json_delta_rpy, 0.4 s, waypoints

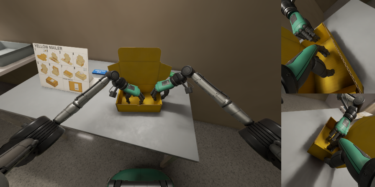R 524 -110 828, 1 8 -100, 3 100 8, 17, tips 15 33 123, 23 64 125, 6 65 124, -10 42 59, -21 40 54. L 520 38 797, 1 1 -100, 0 100 1, 57, tips 14 -12 124, 23 -84 125, 6 -83 125, -10 -41 64, -21 -40 59. Base. Head 0 38. Camera 149 -1 1271, 69 0 -73, 0 -100 0

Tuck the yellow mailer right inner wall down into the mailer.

{"right": {"position": {"x": -2.0, "y": -6.0, "z": 4.0}, "rotation": {"roll": 15.9, "pitch": 0.3, "yaw": 0.5}, "grip": 0.00, "thumb": {"thumb_x": 4.5, "thumb_y": 27.3, "thumb_z": -12.0}, "index": {"index_x": -1.0, "index_y": -12.3, "index_z": -4.0}, "middle": {"middle_x": 0.0, "middle_y": -9.4, "middle_z": -3.3}, "ring": {"ring_x": 0.0, "ring_y": -0.6, "ring_z": -0.6}, "little": {"little_x": 0.4, "little_y": 0.0, "little_z": -0.2}}, "left": {"position": {"x": -1.9, "y": 3.4, "z": -13.8}, "rotation": {"roll": 0.5, "pitch": 0.3, "yaw": -0.3}, "grip": 0.61, "thumb": {"thumb_x": 0.8, "thumb_y": 1.4, "thumb_z": 0.3}, "index": {"index_x": 0.2, "index_y": 0.4, "index_z": 0.2}, "middle": {"middle_x": 0.5, "middle_y": 0.2, "middle_z": 0.0}, "little": {"little_x": 0.2, "little_y": 0.0, "little_z": 0.2}}, "base": {"forward": -0.1, "left": -0.2, "turn_left": 0.0}, "head": {"pan": -0.8, "tilt": 0.0}}
